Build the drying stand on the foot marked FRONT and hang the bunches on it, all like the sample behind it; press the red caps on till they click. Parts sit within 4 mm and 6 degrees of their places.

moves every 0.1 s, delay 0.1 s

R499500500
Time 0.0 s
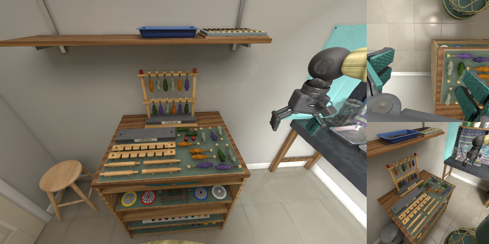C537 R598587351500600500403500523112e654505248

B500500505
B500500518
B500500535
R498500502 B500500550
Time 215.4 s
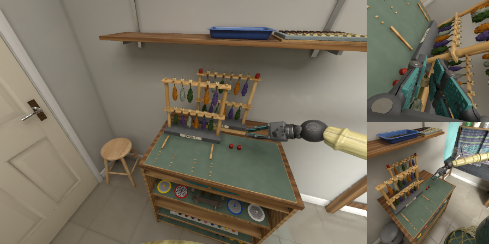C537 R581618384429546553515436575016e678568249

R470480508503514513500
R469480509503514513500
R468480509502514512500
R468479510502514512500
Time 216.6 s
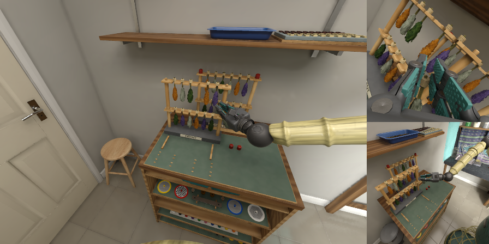C537 R543591398465507593584459535016e656534284

R472477514502516511500
R473477514502516511500
R473477515502515511500
R474477516501515511500
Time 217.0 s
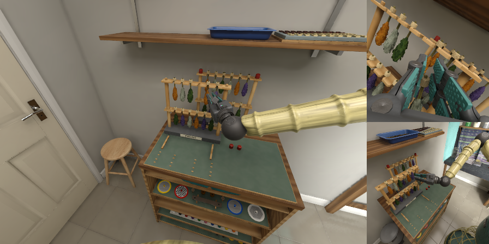C537 R532581404487501599595473513016e639527301

R475476516501516511500
R476476517501516511500
R478477517502515510500
R482479515502514509500
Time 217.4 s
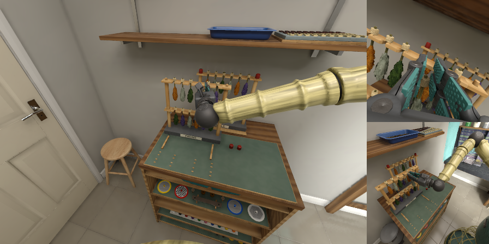C537 R522571412510500600599489490016e622524315

R486483513501512508500
R490488509500508505500
R494493505500504503500
R498496502
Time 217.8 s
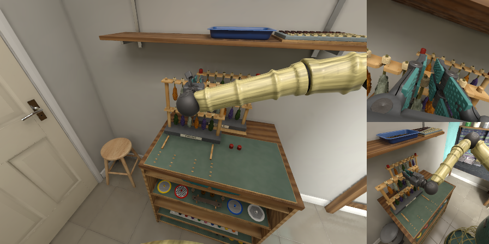C537 R517565417525501597597498475016e609524323

hold
R500500500501500500500
hold
R499500500
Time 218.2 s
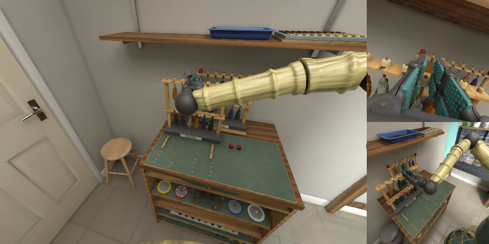C537 R516565417526500597597500474016e608524324

hold
R501500504
R503501510
R505502516
R506501518e500501501
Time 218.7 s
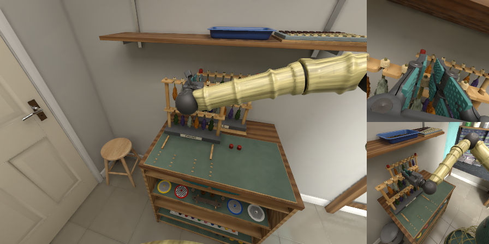C537 R517565419526500597597500474016e608524324

R505500516
R503499512
R501502506
R500503502500500500512
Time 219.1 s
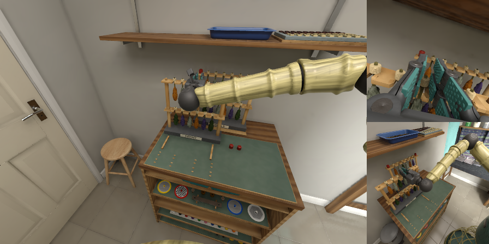C537 R519565426526500597597500474016e608525325

hold
hold
R500500500
R500500499
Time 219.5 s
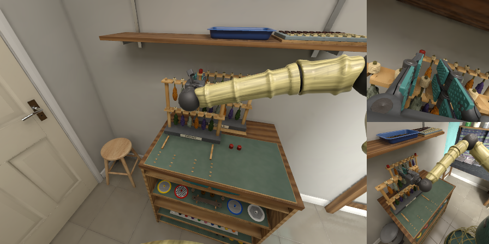C537 R519566427526500597597500474028e608526325

R498499491
R495498482500500500514
R493497474499500499500
R492497472496500498500
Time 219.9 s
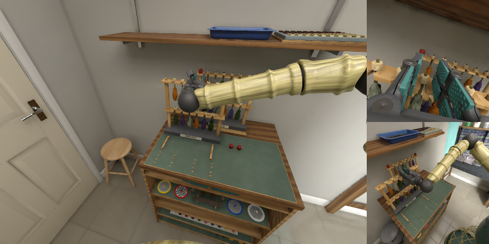C537 R518566421525500597597499475042e608524324

R495499479491499495500
R498502489487498491500
R500504494486498489500
R501505495485498489500
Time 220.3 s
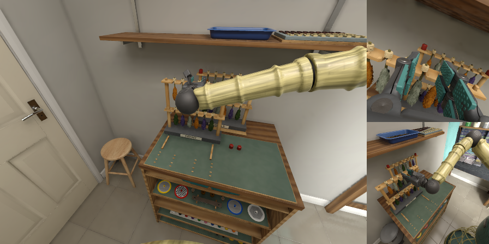C537 R516566414524509597597489477042e609520321

R502507494485498489500
R503507494485497490500
R504509494485497490500
R504510495486497489500
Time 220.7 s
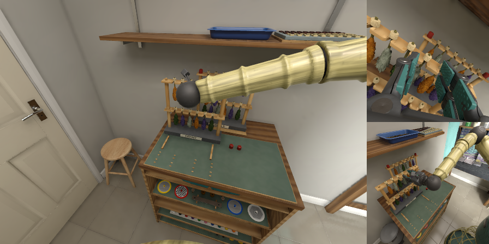C537 R517569411524527593594469485042e609514317

R504512495486496489500
R505512495485496489500
R507513495485496489500
R506514494486496489500
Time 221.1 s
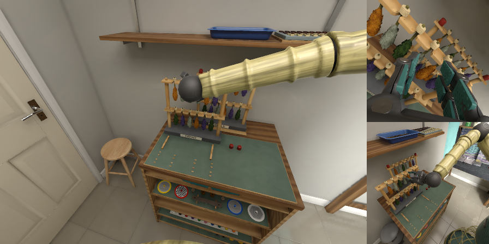C537 R520574409525544586587450500042e609509314

R507515494486496489500
R508516495486496489500
R508517495486495489500
R509517495486495489500
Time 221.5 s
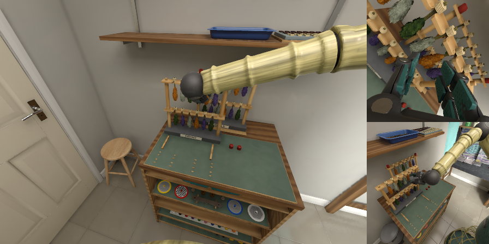C537 R523580407528556578578440515042e609508313

R510518495486495489500
R510519495486495489500
R510519496487495489500
R510519496487494489500
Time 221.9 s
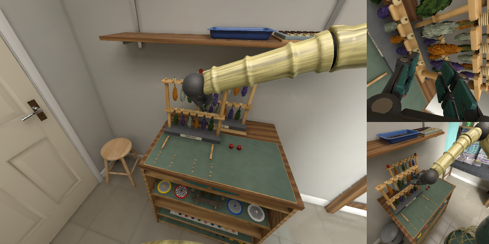C537 R527588405532566568566433535042e607507313

R511520496486494489500
R511521495487494489500
R512522495487494489500
R512521496487494489500
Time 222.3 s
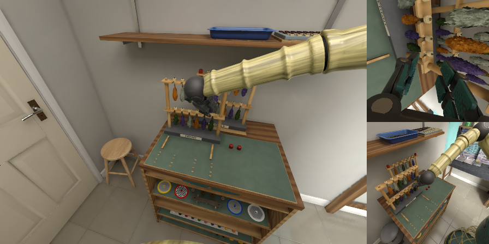C537 R532599402538574556548433556042e605508315

R513521496486494489500
R513522496486494489500
R513523496487493490500
R513523496487493490500
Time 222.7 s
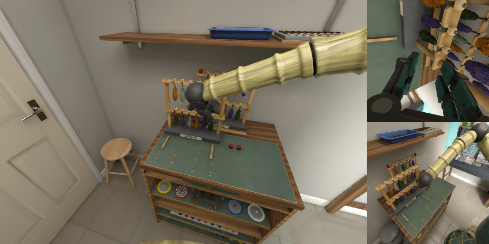C537 R537607401545577545534438571042e603510318

R514523497487493489500
R514524497487493489500
R514524497487493490500
R515524497487493490500
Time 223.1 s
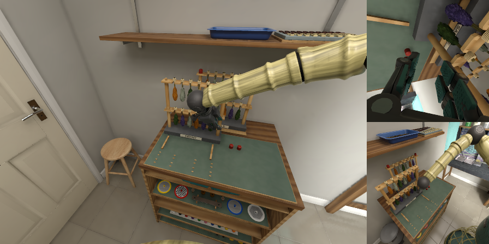C537 R544619399554577534514452587042e600514323

R515524497487492490500
R515525497487492490500e495514510
R515525497487492490500
R516526497487492490500
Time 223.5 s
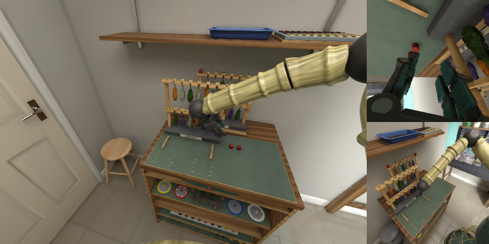C537 R550628398560575527500467594042e598518326

R516524498487492490500
R516525498487492490500
R514522499489493492500
R511518499491494494500
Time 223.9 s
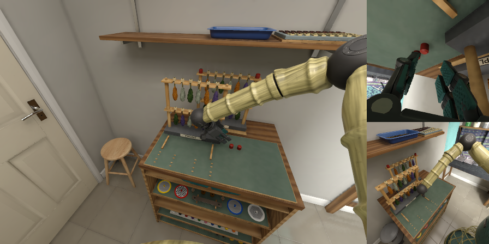C537 R557639397568570520484488598042e594524330

R508512499494496496500
R505507499496497497500
hold
hold
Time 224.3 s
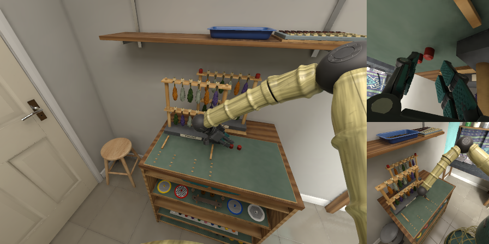C537 R561645397572567517477500597042e592527333

hold
R508505502
R516511504
R519516504
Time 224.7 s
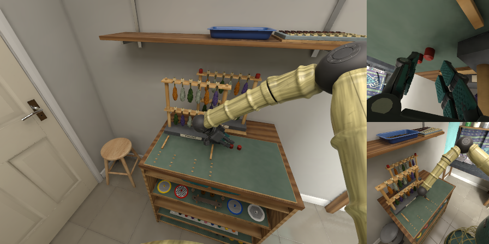C537 R563646397572567517477500597042e593528333

R518516504
R514512503500500499500
R509508502
R504505501
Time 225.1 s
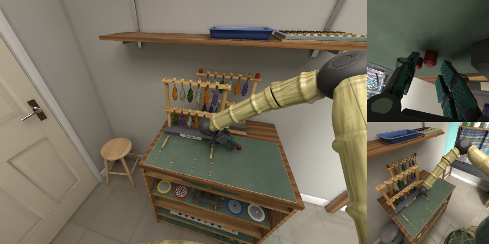C537 R571653399573567517477500597042e596532333

R502502501
hold
hold
R499500499500500500468
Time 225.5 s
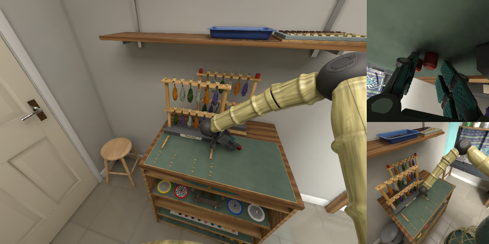C537 R572654399573567517477500597042e597532334

hold
hold
hold
R499498500
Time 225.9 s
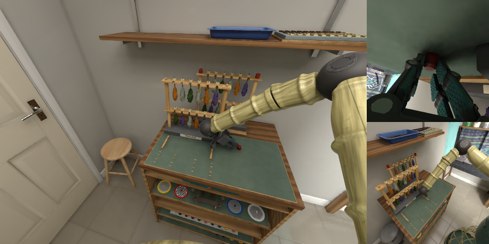C537 R572654399573567517477500597022e597532334

R497492499
R493483498
R489472497499497501500
R487463496498494502500e507476486
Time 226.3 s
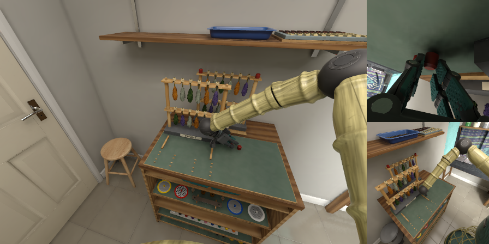C537 R570650398573567517477500597022e596530333

R488456494498492502500e511472481
R491452494498490502500
R492450494498490501500
R492449494498490501500
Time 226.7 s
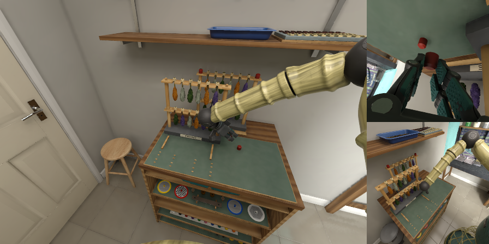C537 R565630396567570525463502593022e601514322

R493449496498489501500
R494450497499489501500
R495450497500490501500
R494449499500490501500e514478471
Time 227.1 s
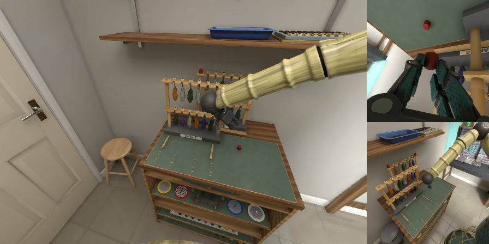C537 R562610394562571533450503587022e605504312

R494449501500488500500e515481472
R495449503500488500500e514483473
R495449505501487500500e513485474
R494450509501486500500
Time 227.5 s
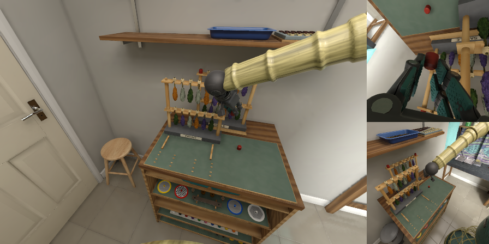C537 R560588395555572543436503577022e611496300

R493452514501485500500
R493455520502485500500
R492462528503483499500
R492472534503483499500
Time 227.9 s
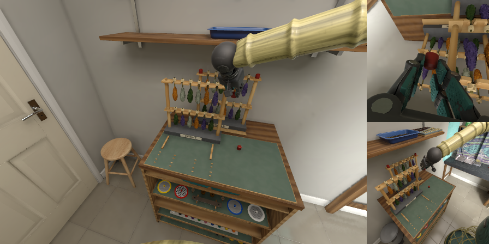C537 R556565402542570557419501558022e617491290

R493485537503485499500
R494495535503488500500
R495501525503492500500
R497502514502495500500
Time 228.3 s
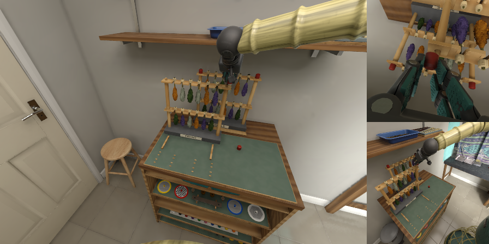C537 R554559416531568566409501542022e617494293

R498502506
hold
hold
hold
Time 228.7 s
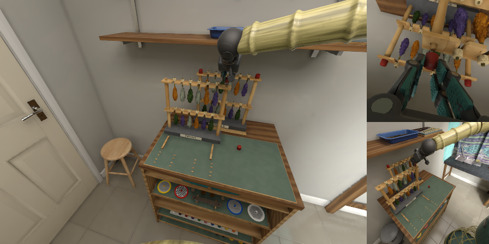C537 R553559420528567568408500538022e618496295

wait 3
R500500499
hold
hold
R500500500
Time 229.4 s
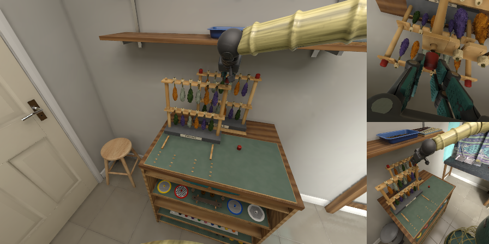C537 R554560419528567568408500538022e618496294

hold
R500502500
R500504500
R500507500
R499508500
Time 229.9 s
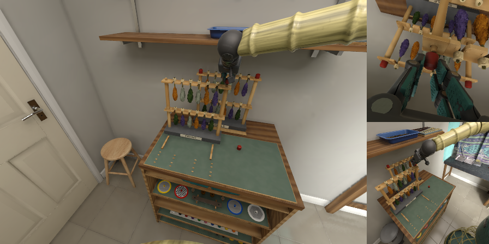C537 R554561419528567568408500538022e618496295

R499508500e502505503
R499507500
R500506500
R500505500
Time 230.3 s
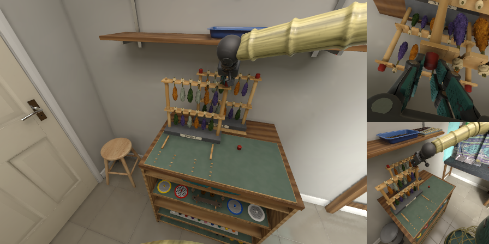C537 R554564419528567568408500538022e618498296

R500505501
R500506501
hold
R500507502
hold
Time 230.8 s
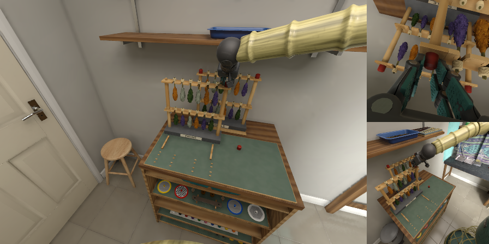C537 R554565420529567569408500538022e618498297

hold
R500503500
R500500500499500500516
R500499500
hold
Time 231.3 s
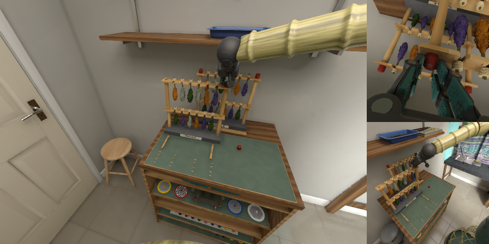C537 R554565419529567568408501538034e618498296

hold
R499498499
R497494494
R495489488500499500504
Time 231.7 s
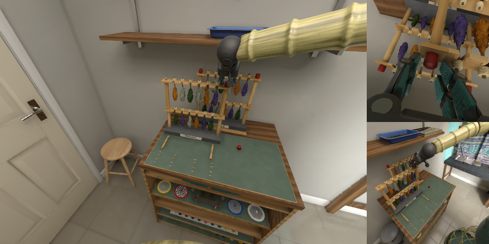C537 R553564419529567568408500538038e618497296

R493486482499497500500
R494488478497494499500
R498500478495490498500
R502514478493487498500
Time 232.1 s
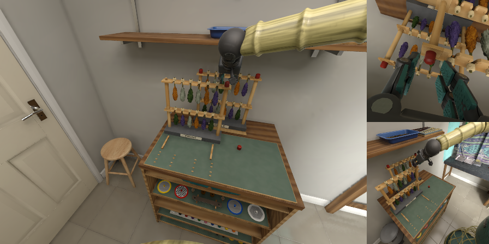C537 R551559411525569568405502532042e620495291

R507528479491486499500
R510537479491486499500
R513543480491488499500e530525495
R515544483491490500500
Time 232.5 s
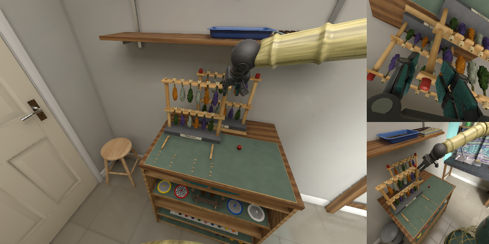C537 R554572401513576563401507511042e631500286

R516546486491492501500
R516547487492493501500
R516547489492495501500
R518546491492496501500
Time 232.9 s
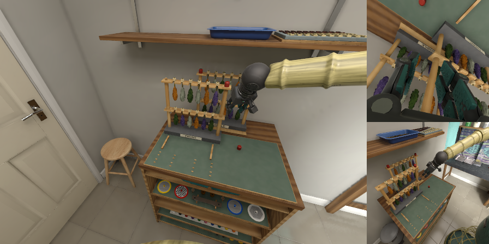C537 R561593395505584554400507498042e642511284

R518546493493497501500
R518547495494497501500e515526503
R519547496493498501500
R520546498493499502500
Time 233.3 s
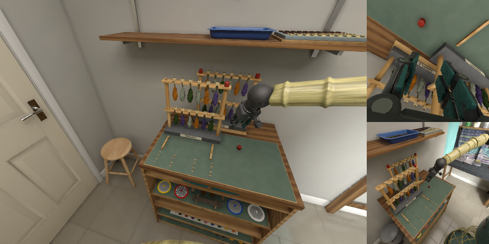C537 R569613392501589545400505493042e648521285

R520546501494500502500
R520545502495501501500
R518538503495501501500
R515532503496501501500
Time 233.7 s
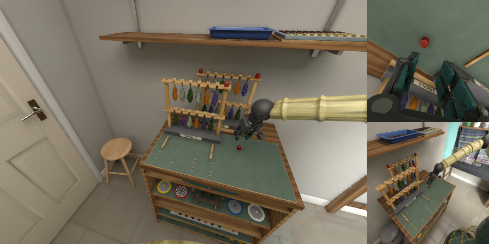C537 R578633393499593537400501493042e652531288

R510521503498501501500
R506512502499501500500
R502505500
R500501500
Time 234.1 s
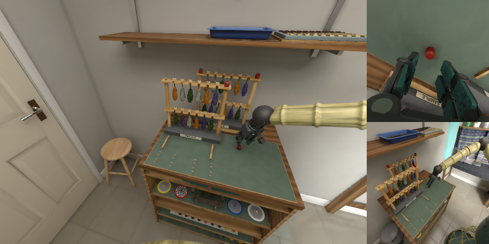C537 R582642394498594534400500494042e653536290

hold
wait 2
R499509503
R498519507e498513511
R498524509e497515513
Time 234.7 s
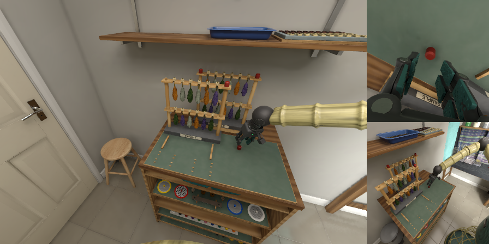C537 R582643394498594534400500494042e653537291

R499523509
R499518506
R499512504
R499507502
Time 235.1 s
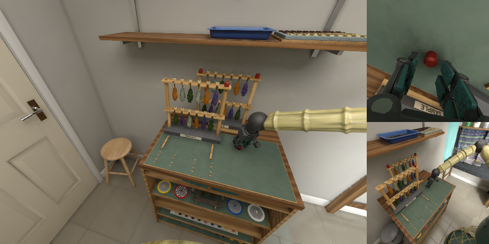C537 R582653398498594534400500494042e651542296

R500503501
hold
R500500500500500500468
R499500500
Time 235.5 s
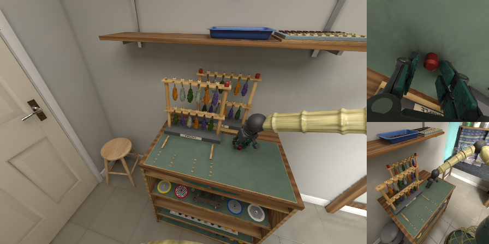C537 R582655398498594534400500494042e650543297

hold
hold
R500498499
R500490498
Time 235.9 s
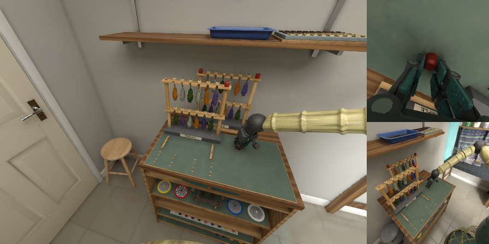C537 R582655398498594534400500494022e650543298

R499481497
R495469496499501498500
R489461496498502496500
R479457498497502495500
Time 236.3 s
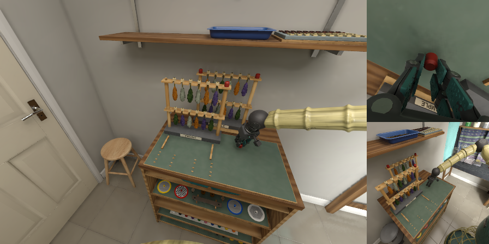C537 R581647397499594534400501495022e650539295

R471457499497502495500
R466456501498502496500
R464458501498502497500
R463459502
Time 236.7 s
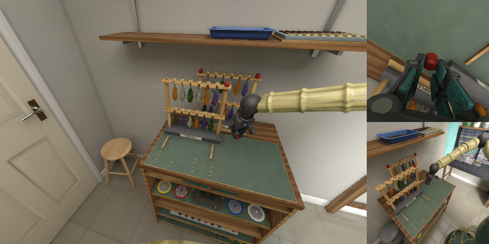C537 R569626397507595530400508498022e639523299

R462460503499501499500
R462462504499501499500
R462462505499501499500
R461463505500502499500
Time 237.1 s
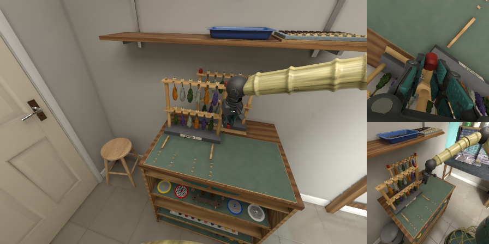C537 R554611398509595529400510500022e630516303

R460464506
R459464508500501500500
R460465509500501500500
R460466510500501500500
